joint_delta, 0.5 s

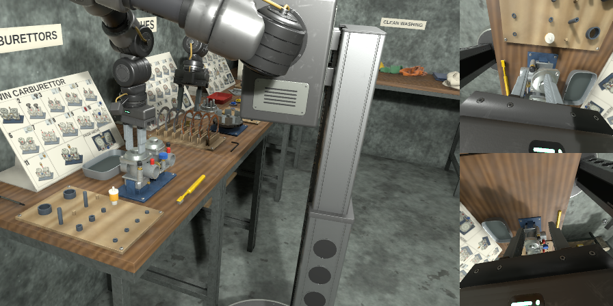R joints 93 50 -101 137 -63 -3 85, 378 -203 1049, 0 34 -94, -100 0 0, 48. L joints 109 8 -127 118 -51 2 -92, 427 101 1013, 0 0 -100, 96 -28 0, 32. Torso joints 854. Base. Camera -11 989 1428, 18 -90 -40, -97 -22 6

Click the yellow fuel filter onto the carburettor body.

R501500500500500501501500 L425582521444450468869500 B500500500
